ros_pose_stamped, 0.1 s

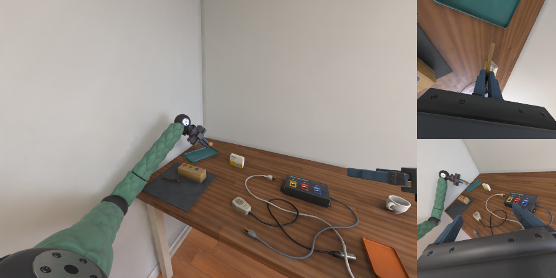R 636 -91 319, 50 76 -41, 76 -62 -21, 110. L 833 541 139, 51 -43 -75, 78 -15 61, 7. Camera 138 55 560, 75 52 -41, 57 -82 0
right_pose: {position: {x: 0.6358, y: -0.0913, z: 0.3190}, orientation: {x: -0.781, y: -0.309, z: -0.445, w: 0.311}}
right_gripper: {position: 0.1100}
left_pose: {position: {x: 0.8333, y: 0.5408, z: 0.1393}, orientation: {x: 0.754, y: 0.552, z: 0.084, w: 0.345}}
left_gripper: {position: 0.0074}

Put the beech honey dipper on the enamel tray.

right_pose: {position: {x: 0.6352, y: -0.0910, z: 0.3194}, orientation: {x: -0.780, y: -0.309, z: -0.446, w: 0.311}}
left_pose: {position: {x: 0.8462, y: 0.5285, z: 0.1298}, orientation: {x: 0.804, y: 0.496, z: 0.099, w: 0.312}}
left_gripper: {position: 0.0000}
